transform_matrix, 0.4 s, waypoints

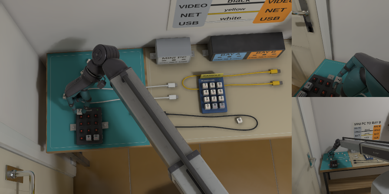R 701 321 62, -59 16 -79, 28 96 -1, 0, tips 16 34 122, 16 63 122, 7 33 76, -8 30 68, -17 31 61. Base. Camera 322 224 1340, 26 -10 -96, -34 -94 1
matrix: -0.758 0.276 -0.590 0.701 0.221 0.961 0.165 0.321 0.613 -0.006 -0.790 0.062; gripper: 0.000; thumb: 0.016 0.034 0.122; index: 0.016 0.063 0.122; middle: 0.007 0.033 0.076; ring: -0.008 0.030 0.068; little: -0.017 0.031 0.061
base: 0.000 0.000 0.000

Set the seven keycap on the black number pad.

matrix: -0.759 0.255 -0.600 0.691 0.204 0.967 0.153 0.324 0.619 -0.006 -0.786 0.043; thumb: 0.017 0.039 0.120; index: 0.016 0.058 0.121; ring: -0.008 0.030 0.067; little: -0.016 0.031 0.061
